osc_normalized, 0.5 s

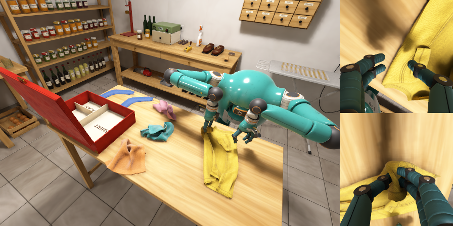R 421 -134 71, 0 0 -100, -100 1 0, 1, tips 0 -12 147, 12 6 147, -12 6 148. L 404 59 71, -1 0 -100, 66 -75 -1, 42, tips 0 30 146, 12 -29 147, -12 -29 147. Base. Camera 1116 -7 714, -68 -37 -63, -51 86 5

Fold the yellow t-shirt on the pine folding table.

[0.015, -0.190, -0.155, 0.000, 0.000, 0.000, 1.00, 0.000, 0.000, 0.000, 0.000, 0.000, 0.000, 0.000, 0.000, 0.000, 0.054, -0.127, -0.130, -0.004, -0.008, -0.043, 0.33, 0.000, 0.000, 0.000, 0.000, 0.000, 0.000, 0.000, 0.000, 0.000, 0.000, 0.000, 0.000]
